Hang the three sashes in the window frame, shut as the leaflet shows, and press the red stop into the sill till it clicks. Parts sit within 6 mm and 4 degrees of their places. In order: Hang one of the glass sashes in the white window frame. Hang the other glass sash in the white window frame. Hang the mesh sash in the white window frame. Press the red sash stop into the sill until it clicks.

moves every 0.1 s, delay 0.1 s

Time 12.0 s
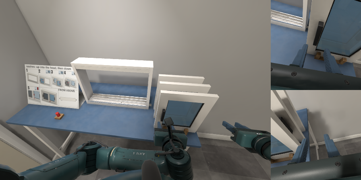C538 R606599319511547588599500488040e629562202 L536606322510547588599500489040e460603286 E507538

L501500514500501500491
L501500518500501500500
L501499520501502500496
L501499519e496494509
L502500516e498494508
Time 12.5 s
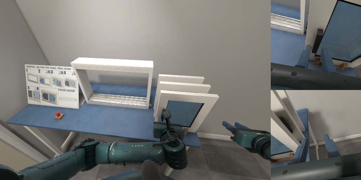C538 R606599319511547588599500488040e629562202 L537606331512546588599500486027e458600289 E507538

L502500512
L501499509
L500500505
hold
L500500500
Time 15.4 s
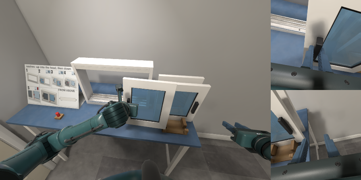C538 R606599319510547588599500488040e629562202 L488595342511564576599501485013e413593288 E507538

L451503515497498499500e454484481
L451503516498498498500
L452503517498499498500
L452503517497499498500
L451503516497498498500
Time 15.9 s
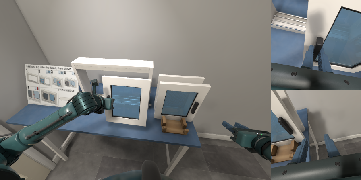C538 R606599319511547588599500488040e629562202 L461598351510570571599501485013e391583277 E507538

L451503516498499499500
L452503516498499499500
L453503516497499499500
L455503515497499498500
L459502514498499498500
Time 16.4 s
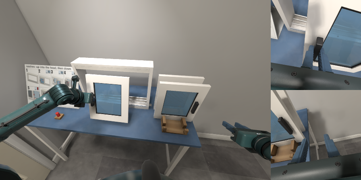C538 R606599319511547588599500488040e629562202 L435601359509575565599500486013e379571268 E507538

L467501511499499499500
L475500509499499499500
L482500506
L488498504500500498500
L495498501
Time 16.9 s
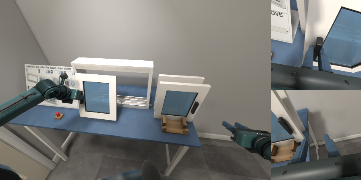C538 R606599319511547588599500488040e629562202 L420603365508577563599501487013e377566266 E507538

hold
hold
L501498499500500497500
L501498499
L501498505
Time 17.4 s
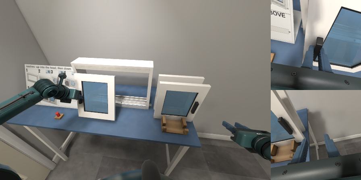C538 R606599319511547588599500488040e629562202 L419603365509578562599500486013e377566266 E507538

L503498513
L505498522500500497500
L506497528
L505497530500500496500
L505498530
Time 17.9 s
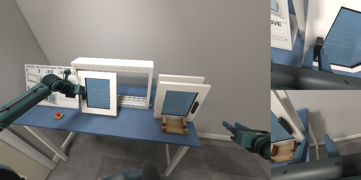C538 R606599319511547588599500488040e629562202 L421603377509578561599499487013e384573276 E507538

L505497529500500497500
L505496526
L503494521
L502492513
L501490506
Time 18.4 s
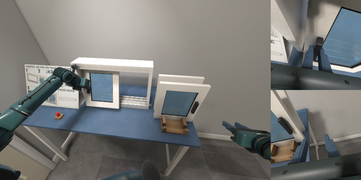C538 R606599319511547588599500488040e629562202 L422602390509579561599499487013e393574287 E507538

L500489502502500497500
L500489502504500497500
L501491505507500497500
L502493509509500496500
L503495512511501495500
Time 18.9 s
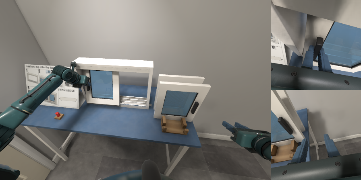C538 R606599319511547588599500488040e629562201 L422599393510574567599498487013e393575287 E507538

L502496513512501496500
L502497512512500496500
L503497512513500496500e500506496
L503498512513500496500
L503498511511500495500
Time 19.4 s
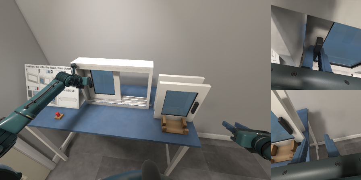C538 R606599319511547588599500488040e629562201 L423599401512556582599499486013e394579285 E507538

L502498509509500495500
L502497506507500496500
hold
hold
L501496499
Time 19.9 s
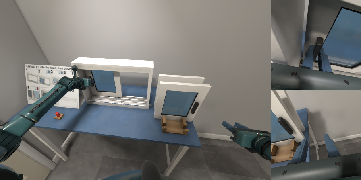C538 R606599319511547588599500488040e629562201 L424599404513549586599499486013e396581285 E507538

hold
L501497500
L501498500
L501501500501500497500
L500503500501500498500
L499504500
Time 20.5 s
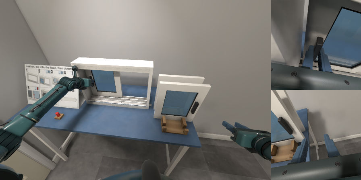C538 R606599319511547588599500488040e629562202 L424600404513549586599499486013e396581285 E507538

L498504500501500499500
L497504499
L496502500
L495501500
L495501500500500499500
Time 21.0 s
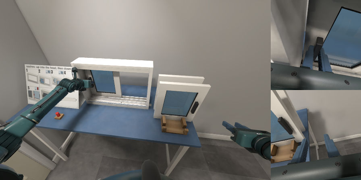C538 R606599319511547588599500488040e629562202 L422601405513548587599499486013e396581285 E507538

L496501500
hold
hold
hold
R491503507 L500502500500500500515
R482506513 L501501500500500500509
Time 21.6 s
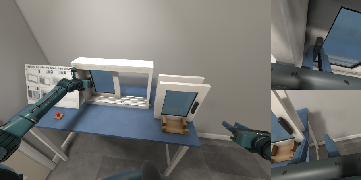C538 R606599319511547588599500488040e630562204 L421602405512548587599500486013e396581285 E507538

R479507516 L502501500499500499500
R479508516 L503501500
R478508516e492532522 L502500499500501499500
R473510519499500500500e482549521 L501500495
R469512522e477550526 L499500489
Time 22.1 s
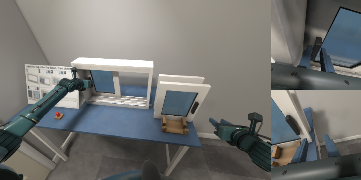C538 R594603328511547588599500487040e628575218 L422601404513548587599499485022e395581284 E507538

R470510521 L498500481
R476507516 L497499474
R487503508 L497498467
L497498462
R500500500 L498498458
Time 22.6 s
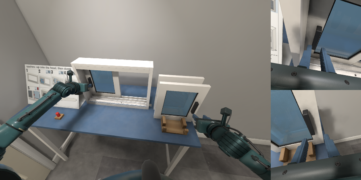C538 R583607336511547587599500487040e620589226 L421601391513548587599499485022e386581271 E507538

L500498456500500500507
L504497454
L508497454500499500508
L511497453
L513498455501499500504
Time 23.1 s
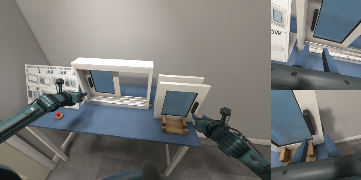C538 R583607336511547588599500488040e620589227 L423600366513548587599499486036e377575252 E507538

L512498462e494496474
L509498471e497498480
L505499484e499499488
Le500500496
hold
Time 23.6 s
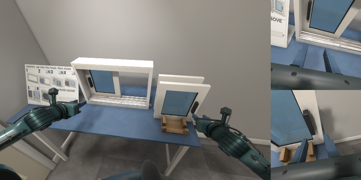C538 R583607336511547588599500487040e620589227 L428598351512547587599499487040e375573243 E507538

hold
R499498506500499500497
R497495513500499500491
R497494517
R497495519500500500497
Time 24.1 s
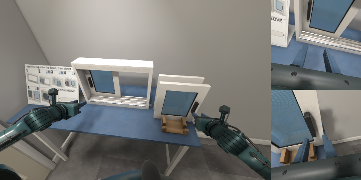C538 R582605340510547588599500488031e619590231 L428598351512547587599499487040e375573243 E507538

R499496518
R500498516
R501500513
R501500509
L500500499
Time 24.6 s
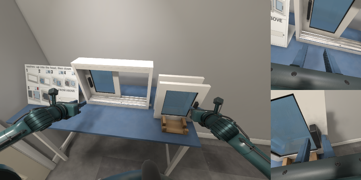C538 R582604348511547588599500488028e616592238 L428598351512547587599499487040e375573243 E507538

R500500501500500501497
R500500500500500501472
hold
hold
hold
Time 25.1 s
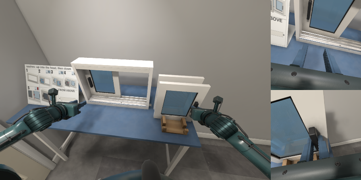C538 R582604349510547588599500488013e616592238 L428598351512547587599499487040e375573243 E507538

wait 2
R500494500
R499488501
R498480501
R495476500
R488477500501500502500
